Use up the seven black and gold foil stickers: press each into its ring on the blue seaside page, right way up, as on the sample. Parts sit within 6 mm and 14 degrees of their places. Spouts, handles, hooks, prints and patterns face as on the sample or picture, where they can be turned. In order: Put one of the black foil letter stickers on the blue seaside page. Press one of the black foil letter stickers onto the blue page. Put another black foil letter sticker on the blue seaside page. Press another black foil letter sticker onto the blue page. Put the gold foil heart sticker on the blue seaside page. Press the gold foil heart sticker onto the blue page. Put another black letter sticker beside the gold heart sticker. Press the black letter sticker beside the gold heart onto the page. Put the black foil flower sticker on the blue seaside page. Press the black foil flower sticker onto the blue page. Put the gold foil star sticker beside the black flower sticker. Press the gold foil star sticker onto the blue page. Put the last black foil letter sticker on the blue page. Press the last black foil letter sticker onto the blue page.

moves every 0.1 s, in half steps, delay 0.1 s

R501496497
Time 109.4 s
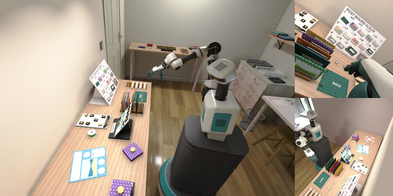C536 R533655534500600500402500520096t515488623i521606624m504606625r487607622l472604602e635583534

Rm500498500
Ri498500500m500481499r500489501l500498501
Ri496500500m500456485r500458494l502476507
Ri495500500m502444462r502436467l506446496
Rm502457456r503448447l507438468
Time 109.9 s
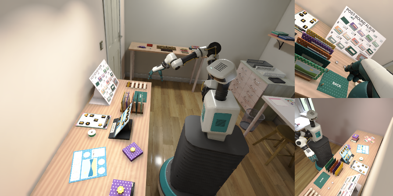C536 R533655535500600500402500520087t515488623i518605624m504574618r487579621l473591608e635583534

Ri498500500m502481468r502475456l504461454
Rr501496478l502488462
Rm500499494
Rm500500495r500501495l501500494
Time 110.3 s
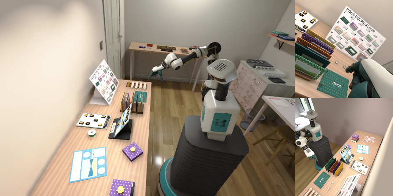C536 R533655535500600500402500520072t515488623i516605624m506544579r490539571l478539563e635583534

R503492497
R503480497r500500498e503490503
R503466497501500502500r500500499e504472500
R503450497e502454495
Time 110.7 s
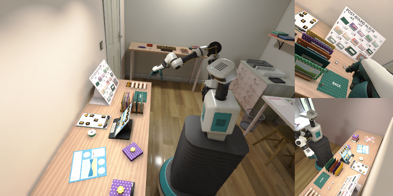C536 R533653535500600500402500520072t515488623i516605624m506544574r490540567l479539560e635582534

R503444497e499444487
R501440497e498438484
R501446497e497440486
R499450496e496446491
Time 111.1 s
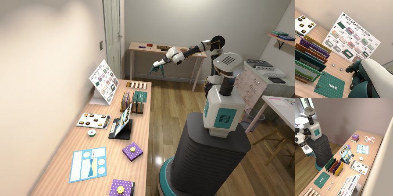C536 R533642534499600500402499520072t515488623i516605624m506544574r490540567l479539560e635571530

R499452498e496450495
R499452498e497450497
R501452497e497452499
R500452496e496450495
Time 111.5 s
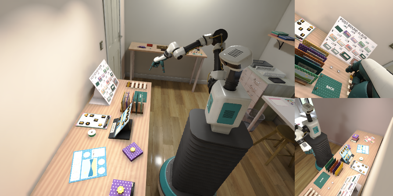C536 R533633534499600500402499520072t515488623i516605624m506544574r490540567l479539560e634559527

R499452496e496450495
R499452496e496450495
R499454498e497454499
R499456498e498456501
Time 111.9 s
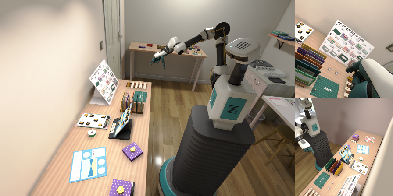C536 R533624534500600500402500520072t515488623i516605624m506544574r490540567l479539560e633548525

R499456498e498456501
R499458498e497458503
R499466498e498464512
R499480498e498478516
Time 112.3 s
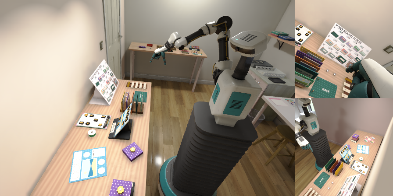C536 R533616535500600500402500520072t515488623i516605624m506544574r490540567l479539560e632539524

Re499494513
R501498497500500500500
hold
hold
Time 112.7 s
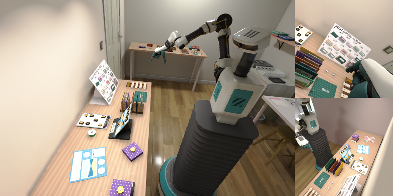C536 R533615535500600500402500519072t515488623i516605624m506544574r490540567l479539560e632536525

R500494496
hold
R501496497
R503498501
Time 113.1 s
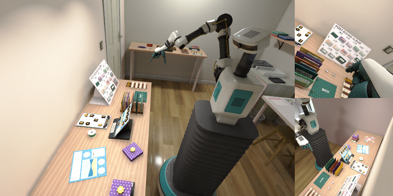C536 R533615534500600500402500520072t515488623i516605624m506544574r490540567l479539560e632536525

R505498507499502498500
R509500511499504498500
R510502515499504498500
R515504520499504498500
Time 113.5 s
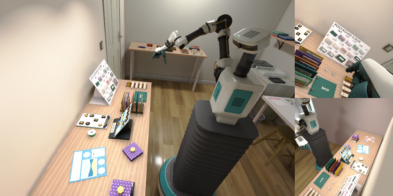C536 R534615536501600500402501521072t515488623i516605624m506544574r490540567l479539560e633537527

R516506524499506498500
R518508527499508498500
R519512531499508498500
R521514535501510497500
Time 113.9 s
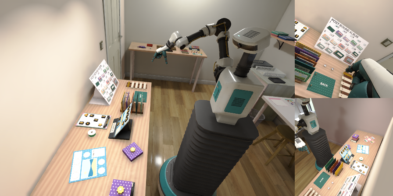C536 R537618542502600498403502525072t515488623i516605624m506544574r490540567l479539560e637543535

R521518537501510497500
R519520537499512498500
R519522537499514498500
R519526537499516498500
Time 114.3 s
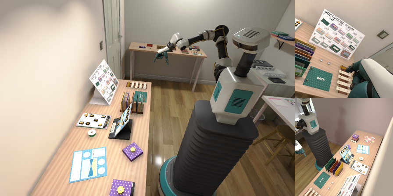C536 R541622550503600498406504533072t515488623i516605624m506544574r490540567l479539560e643556545

R517530536500516500500
R516532535500518500500
R515534533500518500500
R512534530501520502500
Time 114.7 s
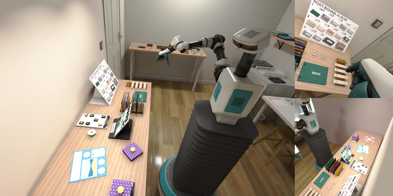C536 R545629558503600496410504544072t515488623i516605624m506544574r490540567l479539560e647574554

R510536526501522502500
R508536520500522500500
R507534517498522501500
R505534513498522501500
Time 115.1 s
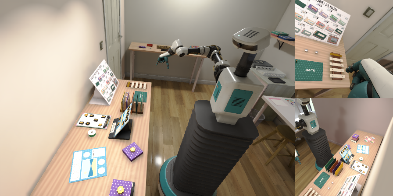C536 R547636563501600496417504556072t515488623i516605624m506544574r490540567l479539560e648594559

R506534509496522501500
R505534507498522501500e481612490
R503532501496522501500e480616487
R501530497496520501500e476590484
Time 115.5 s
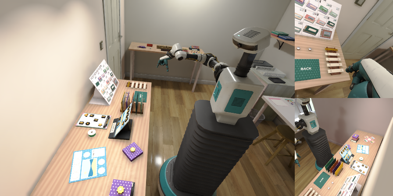C536 R549644565499600493427504568072t515488623i516605624m506544574r490540567l479539560e647613559

R500526496498518501500
R501522493497516499500
R501518493496516500500
R501516493496514500500
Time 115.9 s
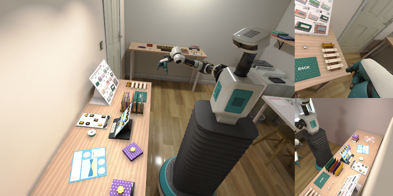C536 R549649565497600490436506577072t515488623i516605624m506544574r490540567l479539560e642630555

R500512494498510501500
R499508492500508500500
R500504494500506500500
hold
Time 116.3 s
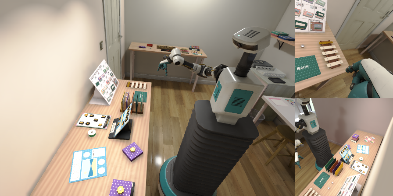C536 R549652564496599489442507581072t515488623i516605624m506544574r490540567l479539560e639637553

hold
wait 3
R498494494
R497494493
hold
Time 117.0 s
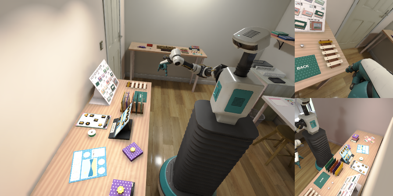C536 R549652564496599489443507582072t515488623i516605624m506544574r490540567l479539560e639638552

R497496497
hold
hold
hold
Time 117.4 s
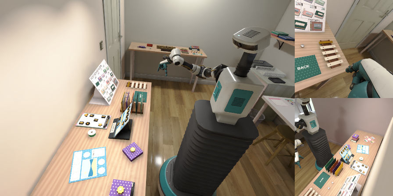C536 R549652563496599489442507582072t515488623i516605624m506544574r490540567l479539560e638640551

B502501505
B506502513
B510503523
B514505532
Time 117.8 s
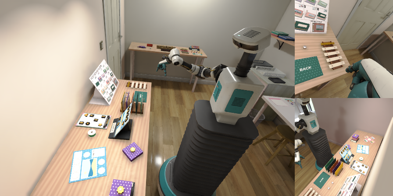C536 R545652561496599489441507580072t515488623i516605624m506544574r490540567l479539560e635640551

B518506541
R494498496 B521508550
B524509557
B527510564
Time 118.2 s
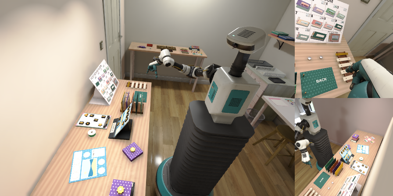C536 R521652548498599488431507572072t515488623i516605624m506544574r490540567l479539560e614640549

B529511569
B531512574
B533513579
B534514582
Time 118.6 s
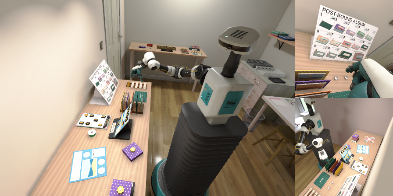C536 R487652520500599488418507557072t515488623i516605624m506544574r490540567l479539560e579640541

B536515586
B536515585
B536514586
B535514585
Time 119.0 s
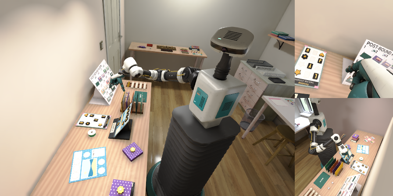C536 R455652478503599489407507535072t515488623i516605624m506544574r490540567l479539560e539640521

B535514584
B533514580
B532513577
B530511571
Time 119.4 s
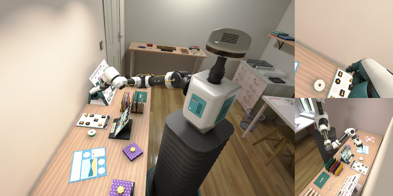C536 R434652431506599490401507512072t515488623i516605624m506544574r490540567l479539560e506640492

B528510565
B525509559
B521508551
B518507542
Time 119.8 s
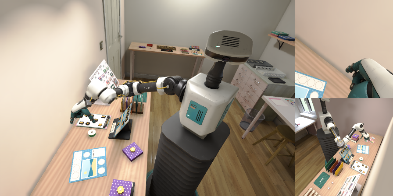C536 R425652392508599491400507494072t515488623i516605624m506544574r490540567l479539560e484639464

B514505534
B511504525
B507502516
hold
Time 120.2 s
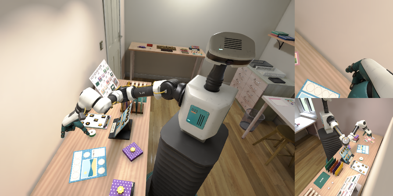C536 R424652372508599492401507485072t515488623i516605624m506544574r490540567l479539560e475639448

hold
hold
hold
hold
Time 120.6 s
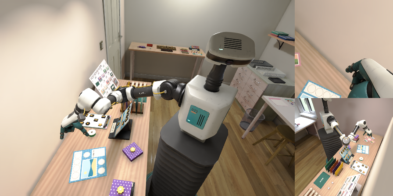C536 R424652372508599492402507484072t515488623i516605624m506544574r490540567l479539560e474639446

hold
hold
hold
hold
R499506509502508499500t500505501i499495501
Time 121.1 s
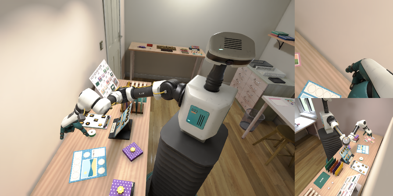C536 R424652371508599492402507484072t515488623i516605624m506544574r490540567l479539560e474639446

R494518522504518500500t500512501i499489501
R490530539508528499500t500512501i500488501
R485538549509534501500t500512499i500487495
R486542555510538498500t500511493i500487488
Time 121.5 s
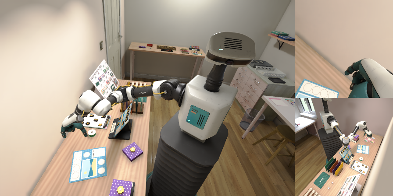C536 R423656376508599493400508495057t515498624i515595625m506544574r490540567l479539560e475639448

R486542555510540498500t500513485i501487483
R486542557510540498500t500511484i501489487
R486544557510538498500t501510488i502490493
R487542559510538498500t501506496i500501500
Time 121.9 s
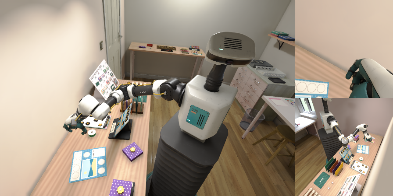C536 R420665387508600498403508522032t516514612i516578609m506544574r490540567l479539560e476637452

R488542561507538497500t501507497i501496498m500500498r500500498l500500499
R489544563507540497500t500504499i500496500m501500500r500500499l500501500
R489542563507540497500
R493546563507540497500t500501500i500498501m500500501l500500501
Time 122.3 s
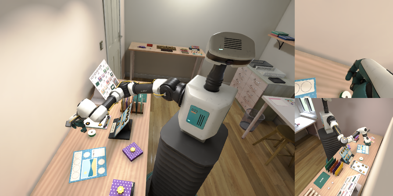C536 R417674400510600501412508547022t517522606i517572607m506544573r490540566l479539559e477634456

R492544566507538497500t500501500
R493544568507538497500i500497499
R493544569507540495500t501508498i502490496m500500497r500500498l500500498
R497544572507540495500t501501500i500501500m500499500r500500501l501500500
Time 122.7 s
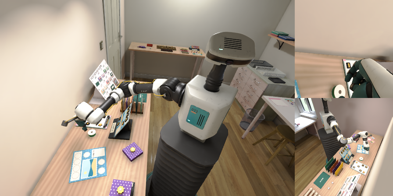C536 R415684413513599502429508570019t516523606i517570608m506544574r490540566l479539560e479635458

R498544576507540497500i499503501m500500501r500500501
R499544578506538498500i499506502m500500502l500500501
R502544579506538498500
R504540580506538498500
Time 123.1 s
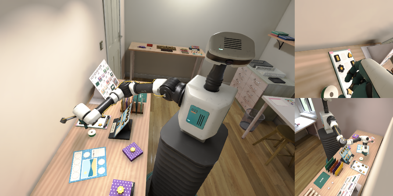C536 R414693428516599502451506587017t517525606i517569607m506543574r490540566l479539560e480635460

R508542583505540496500
R510540584506540498500
R511540586506540498500
R514540589506540498500
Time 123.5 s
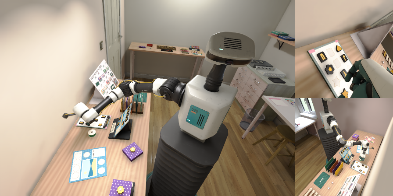C536 R415703445519598500476504597018t517524606i517570608m506543574r490540566l478539560e481635461

R516540588506538498500
R515534576506530498500
R514524557504522499500
R510510530503512501500
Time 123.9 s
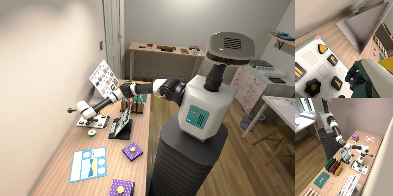C536 R417711462521598499502501600018t517524606i517570608m506543574r490540566l478539560e483638461

R506500510
hold
hold
hold
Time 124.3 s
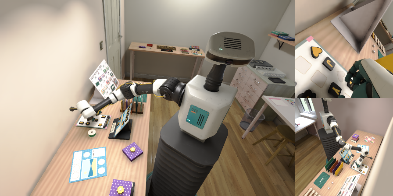C536 R418713466520598498507500600018t517524606i517570608m506543574r490540566l478539560e483639460

hold
hold
R504494500
hold
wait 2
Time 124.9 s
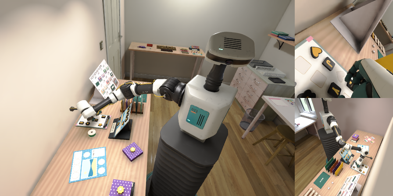C536 R418713466520598499507500600018t517524606i517570608m506543574r490540566l478539560e483639461

R502504499
R500514500500498500500
R502522499
R502520499
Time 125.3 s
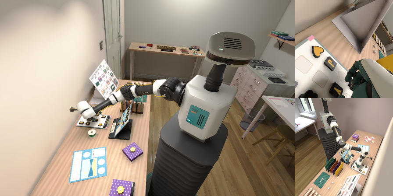C536 R418715466521598499506500600018t517524606i517570608m506543574r490540566l478539560e483641459

R504512499
hold
hold
hold
R504496499
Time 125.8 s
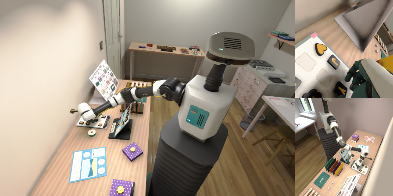C536 R418718466520598499506500600018t517524606i517570608m506543574r490540566l478539560e484645457

R504502499
R504506499
R504508499
R504508499
R504504499
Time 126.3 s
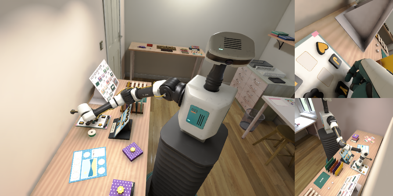C536 R418720466521598499506500600018t517524606i517570608m506543574r490540566l478539560e484647455

R504500499
R504496499
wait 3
Ri500500501
hold
Rt500505500i500496501
R504496499i500495500
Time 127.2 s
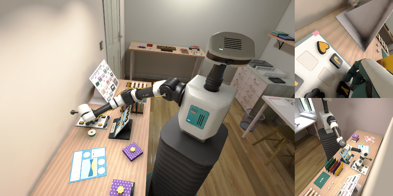C536 R418720466520598499506500600017t517524606i517570607m506543574r490540566l478539560e485648454

hold
R504496499t500498500i501495500
Ri501495500
Rt500498500i500499500
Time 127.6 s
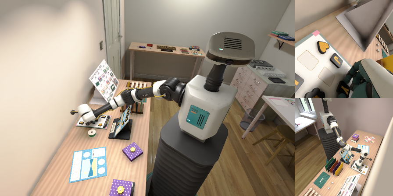C536 R418720466520598499506500600012t517527606i517565608m506543574r490540566l478539560e485648455

Rt500504499i500497498m500500498r500500499l501500499
Rt500509497i501494496m500500497r500500497l501500497
R501494497t501511496i502491495m500500497
R502488499m500500497r500500497
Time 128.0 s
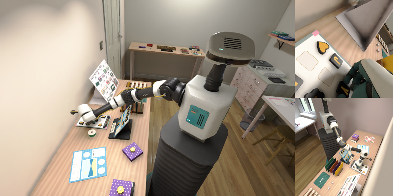C536 R418720466520598499506500600012t517527606i518564607m506543573r490540565l479539559e485648455

R504482499t501511496i502489495m500500497r500500497l501500497
R504472500t500508497i501491497m500500497
R504468499t500505498i501494498m500500497r500500497
R502476499t500504498m500500497r500500497l500500498
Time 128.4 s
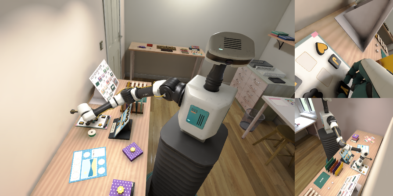C536 R418718466520598499506500600011t518528607i518564608m506544569r490540561l479539555e484645457

Rm500500497l500500498
R504494499t499504498m500500497r500501497l500500498
Rm500500497l500501498
hold
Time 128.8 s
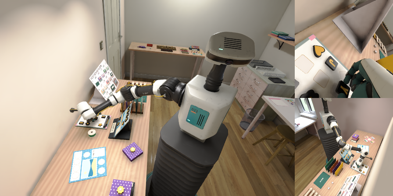C536 R418716466520598499506500600011t518528607i518564608m506544565r490540558l479539553e484643458

R502496499500498500500
R499490492499492498500m500501499r499501499l500501499
R497484482497486499500
R492478469496476500500
